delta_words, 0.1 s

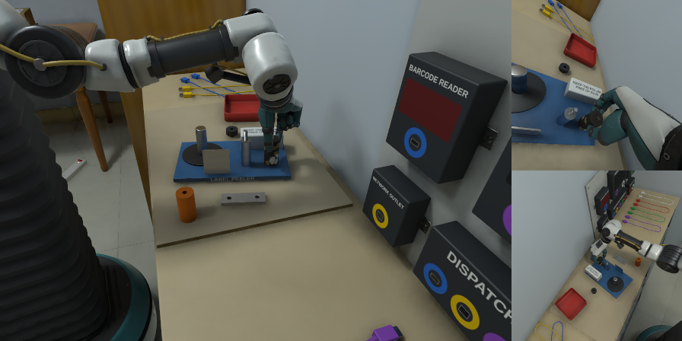R 37 362 607, 0 100 0, 27 0 96, 23, tips 16 28 124, 24 66 125, 6 66 125, -10 40 61, -21 40 55. Base. Camera 443, 0 59 81, 100 -1 0

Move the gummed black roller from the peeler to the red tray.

R up 28 near 1 close 15t501516495i499492498m500491497r500500497l500500499 B500500500
